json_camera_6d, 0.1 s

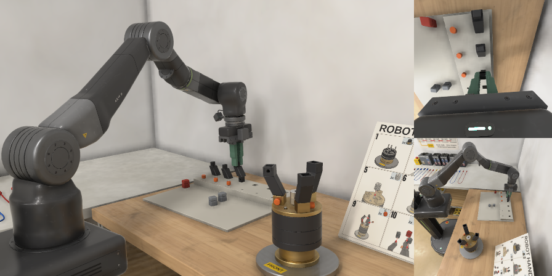R 99 78 1519, 7 98 17, 74 -16 65, 13. Base. Camera 466, -4 -98 -19
{"arm": {"position": [0.099, 0.078, 1.519], "rotation": [-0.668, -0.084, 0.740, 0.741, -0.163, 0.651], "gripper": 0.013}, "base": [0.000, 0.000, 0.000]}

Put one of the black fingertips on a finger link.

{"arm": {"position": [0.099, 0.056, 1.508], "rotation": [-0.681, -0.080, 0.728, 0.730, -0.164, 0.664], "gripper": 0.000}, "base": [0.000, 0.000, 0.000]}
